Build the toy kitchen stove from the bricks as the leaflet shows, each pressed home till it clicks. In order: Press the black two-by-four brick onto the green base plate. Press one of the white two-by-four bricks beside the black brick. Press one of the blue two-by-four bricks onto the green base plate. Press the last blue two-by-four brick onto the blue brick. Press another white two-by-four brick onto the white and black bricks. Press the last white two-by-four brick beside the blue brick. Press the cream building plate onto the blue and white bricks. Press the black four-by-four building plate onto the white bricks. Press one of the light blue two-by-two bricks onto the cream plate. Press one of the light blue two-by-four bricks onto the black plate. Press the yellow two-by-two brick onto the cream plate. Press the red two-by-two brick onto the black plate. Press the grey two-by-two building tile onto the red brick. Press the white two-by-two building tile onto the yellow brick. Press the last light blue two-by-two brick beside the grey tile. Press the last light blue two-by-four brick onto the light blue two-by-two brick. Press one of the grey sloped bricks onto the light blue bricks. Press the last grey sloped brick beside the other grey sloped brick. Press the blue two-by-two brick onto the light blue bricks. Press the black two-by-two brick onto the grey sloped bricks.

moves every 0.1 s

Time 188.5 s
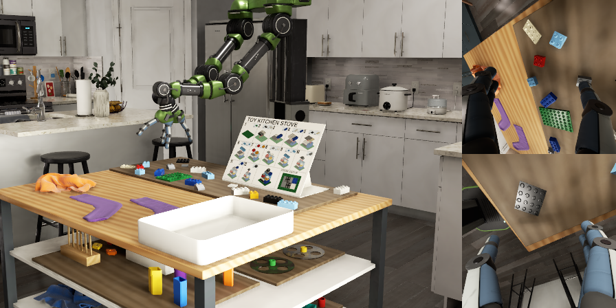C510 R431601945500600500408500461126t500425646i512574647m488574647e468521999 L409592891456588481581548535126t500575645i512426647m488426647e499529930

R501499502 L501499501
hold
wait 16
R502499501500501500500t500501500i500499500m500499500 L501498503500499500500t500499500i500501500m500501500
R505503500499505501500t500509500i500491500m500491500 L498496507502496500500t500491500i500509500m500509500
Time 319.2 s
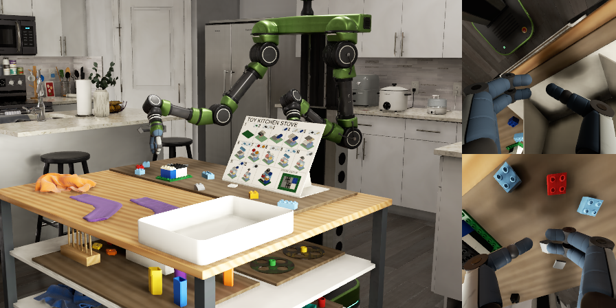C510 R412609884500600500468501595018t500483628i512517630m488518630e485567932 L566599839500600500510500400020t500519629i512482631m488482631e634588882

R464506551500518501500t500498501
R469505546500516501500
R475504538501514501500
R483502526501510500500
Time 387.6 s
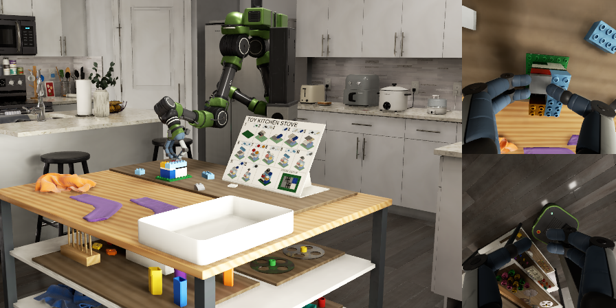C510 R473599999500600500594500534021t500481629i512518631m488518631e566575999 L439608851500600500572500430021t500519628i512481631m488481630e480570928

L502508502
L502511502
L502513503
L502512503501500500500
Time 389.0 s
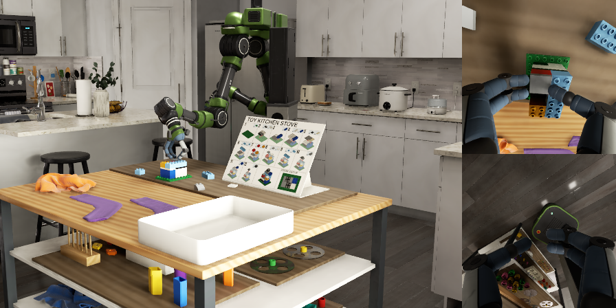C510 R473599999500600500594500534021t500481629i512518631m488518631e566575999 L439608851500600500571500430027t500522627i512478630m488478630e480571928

L504477499t500503502i500498501m500498501
L514475490500498500500i500498501m500498501
L527479479501496500500t500503502
L541488467501493501500i500499500m500499500
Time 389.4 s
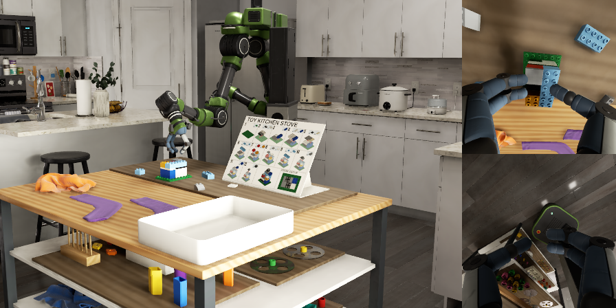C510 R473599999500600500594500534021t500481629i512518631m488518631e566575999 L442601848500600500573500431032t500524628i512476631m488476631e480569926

L551498460501492501500
L556508457500491500500
L556513457499492499500
L555517458499492499500
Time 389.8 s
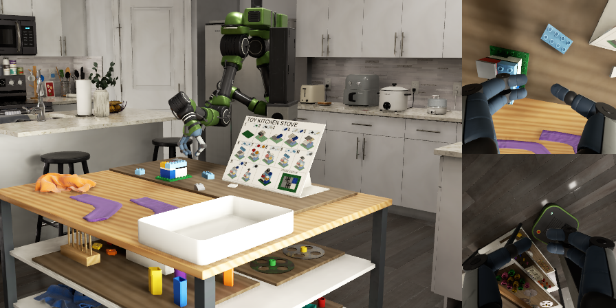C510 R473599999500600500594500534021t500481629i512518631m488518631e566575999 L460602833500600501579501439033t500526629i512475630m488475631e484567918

L555517458499492499500
L555517458500492499500
L556516458500492499500
L556517458500492499500
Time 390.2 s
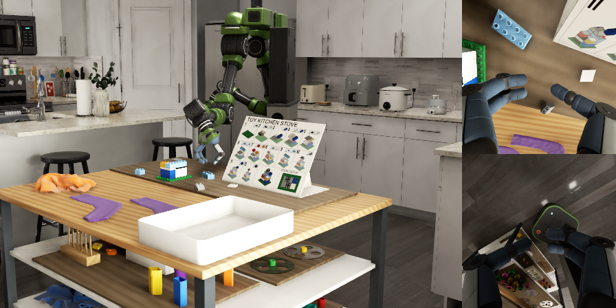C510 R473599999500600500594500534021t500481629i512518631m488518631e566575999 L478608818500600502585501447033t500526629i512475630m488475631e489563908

L555517460499492499500
L549516466499493500500
L541513474498494500500
L529509484498496501500
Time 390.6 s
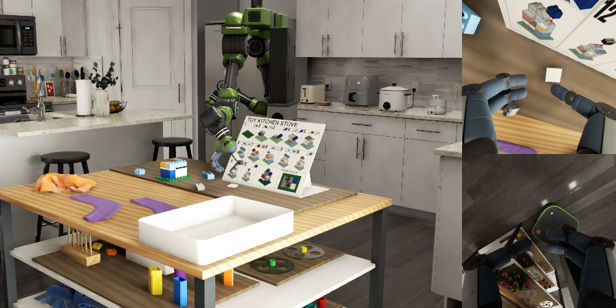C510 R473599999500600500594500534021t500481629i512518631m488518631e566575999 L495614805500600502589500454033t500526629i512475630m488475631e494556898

L518506492
L509502497
hold
hold
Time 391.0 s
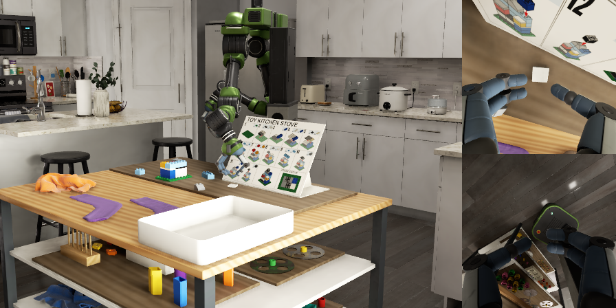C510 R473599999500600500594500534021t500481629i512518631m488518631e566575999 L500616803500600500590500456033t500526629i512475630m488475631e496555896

hold
L501509501
L501519500499499500500
L501525501
